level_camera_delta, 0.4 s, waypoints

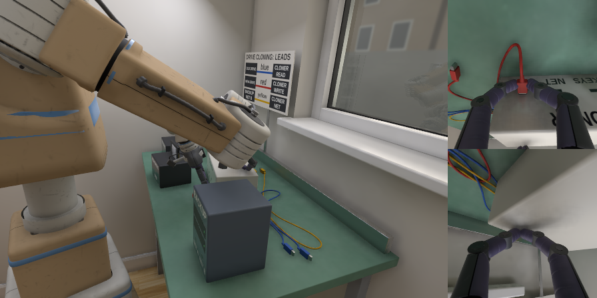R 86 332 784, 37 78 51, -81 1 58, 0, tips 0 -10 144, 0 4 145. L -42 399 766, 37 93 7, -18 0 98, 9, tips 0 13 145, 0 -13 146. Base. Camera 446, 1 33 95, 100 -4 0

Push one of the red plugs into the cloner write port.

R496510500499499502501t500503500i500497499 L509499503499500501491t500476487i500535478 B501500500
